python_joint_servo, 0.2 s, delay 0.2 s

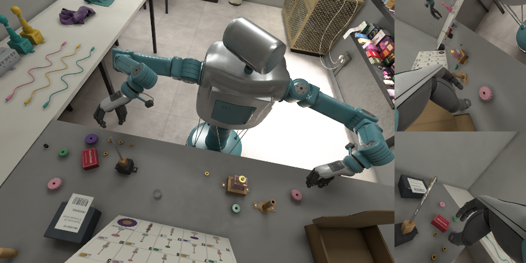R joints 161 91 -115 135 54 -110 86, 452 -480 195, 21 -16 -96, 51 -83 25, 42, tips 15 18 124, 24 75 125, 7 75 125. L joints 76 77 -38 111 108 -75 -54, 513 329 127, 30 7 -95, -17 99 2, 17, tips 15 -24 124, 15 -69 125, 7 -43 74. Torso joints 127. Base. Camera 840 -156 806, -57 0 -82, -16 98 10
right.servo_j([2.810, 1.597, -2.000, 2.359, 0.951, -1.928, 1.510])
right.gripper.move(0.042)
right.move_thumb(0.015, 0.018, 0.124)
right.move_index(0.024, 0.075, 0.125)
right.move_middle(0.007, 0.075, 0.125)
left.servo_j([1.319, 1.347, -0.655, 1.945, 1.884, -1.317, -0.945])
left.gripper.move(0.017)
left.move_thumb(0.015, -0.024, 0.124)
left.move_index(0.015, -0.069, 0.125)
left.move_middle(0.007, -0.043, 0.074)
torso.move(0.127)
base.move(0.000, 0.000, 0.000)

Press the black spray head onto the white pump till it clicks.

right.servo_j([2.504, 1.745, -1.830, 2.108, 0.771, -1.637, 1.232])
right.move_index(0.023, 0.076, 0.125)
left.servo_j([1.327, 1.350, -0.675, 1.945, 1.884, -1.308, -0.948])
left.move_thumb(0.016, -0.024, 0.124)
torso.move(0.129)
